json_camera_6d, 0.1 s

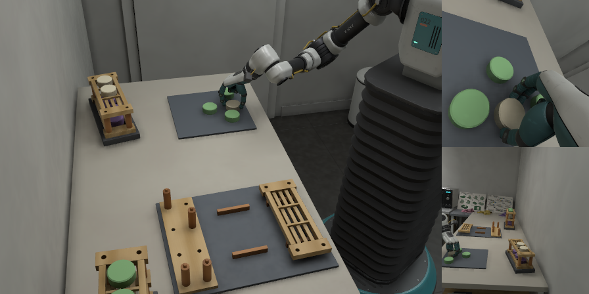R 43 -157 1647, -1 79 61, -90 -27 33, 46, tips 15 15 125, 24 76 126, 6 75 125, -10 40 65, -21 39 58. Base. Camera 912, 1 -79 -61
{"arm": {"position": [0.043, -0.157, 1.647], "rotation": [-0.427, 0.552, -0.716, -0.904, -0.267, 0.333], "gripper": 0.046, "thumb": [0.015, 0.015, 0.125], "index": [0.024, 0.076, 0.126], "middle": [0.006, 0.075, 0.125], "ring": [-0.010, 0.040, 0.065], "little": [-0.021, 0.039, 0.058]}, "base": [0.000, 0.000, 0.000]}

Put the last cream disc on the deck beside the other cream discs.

{"arm": {"position": [0.043, -0.157, 1.647], "rotation": [-0.427, 0.552, -0.716, -0.904, -0.267, 0.333], "gripper": 0.030, "thumb": [0.016, 0.032, 0.122], "index": [0.023, 0.067, 0.124], "middle": [0.006, 0.066, 0.122], "ring": [-0.010, 0.040, 0.062], "little": [-0.020, 0.039, 0.055]}, "base": [0.000, 0.000, 0.000]}
